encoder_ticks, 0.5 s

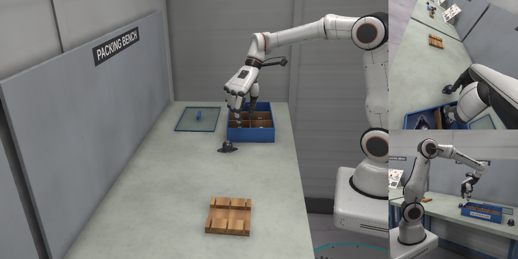R joints 22 8 99 10 91 -127, 546 -58 119, -1 -1 -100, 39 92 -1, 29, tips 21 32 176, 22 102 178, 9 62 103, -14 57 92, -31 56 81. Torso joints 375. Base. Camera 218 1177 655, 37 -83 -42, -92 -38 -6
2302,2137,3171,2166,3089,608,29,21,32,176,22,102,178,9,62,103,-14,57,92,-31,56,81,375,0,0,2048

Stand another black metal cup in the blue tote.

2197,2212,3136,2217,3010,649,29,21,32,176,22,101,178,9,61,106,-14,57,93,-30,56,84,375,0,0,2048
